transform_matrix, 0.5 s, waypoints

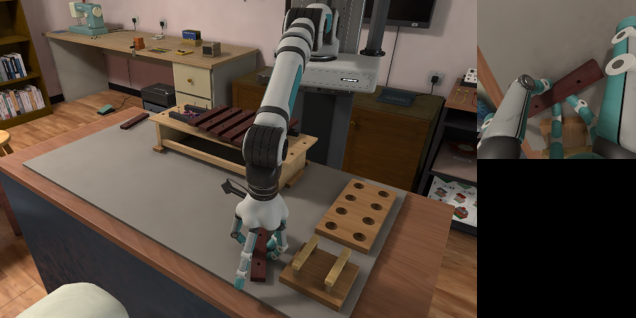R 795 35 27, 0 0 -100, -26 96 0, 34, tips 0 -24 147, 113 -36 129, 15 21 147, -15 21 147, -112 -36 129. Base. Camera 1327 190 571, -81 -31 -50, -36 93 0
matrix: -0.964 -0.264 0.000 0.795 -0.264 0.964 -0.003 0.035 0.001 -0.003 -1.000 0.027; gripper: 0.034; thumb: 0.000 -0.024 0.147; index: 0.113 -0.036 0.129; middle: 0.015 0.021 0.147; ring: -0.015 0.021 0.147; little: -0.112 -0.036 0.129
base: 0.000 0.000 0.000

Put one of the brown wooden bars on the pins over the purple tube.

matrix: -0.964 -0.264 0.000 0.795 -0.264 0.964 -0.003 0.034 0.000 -0.003 -1.000 0.036; gripper: 0.015; thumb: 0.000 -0.012 0.141; index: 0.107 -0.034 0.134; middle: 0.009 0.012 0.142; ring: -0.009 0.012 0.143; little: -0.106 -0.034 0.134
